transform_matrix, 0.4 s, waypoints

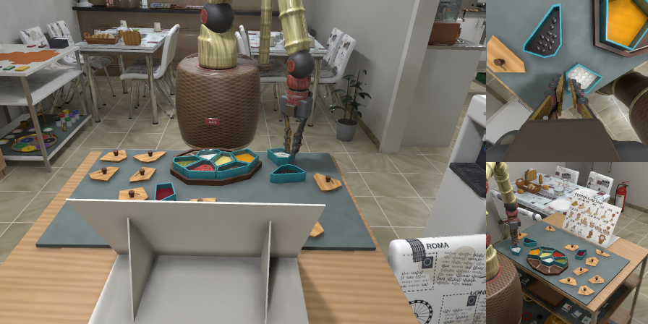R 432 304 74, 0 0 -100, -49 -87 1, 15. Base. Camera 1496 195 599, -87 -4 -48, -7 100 3
matrix: 0.872 -0.490 -0.004 0.432 -0.490 -0.872 -0.005 0.304 -0.001 0.006 -1.000 0.074; gripper: 0.015
base: 0.000 0.000 0.000

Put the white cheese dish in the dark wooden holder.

matrix: 0.867 -0.498 -0.001 0.432 -0.498 -0.867 0.006 0.304 -0.004 -0.004 -1.000 0.062
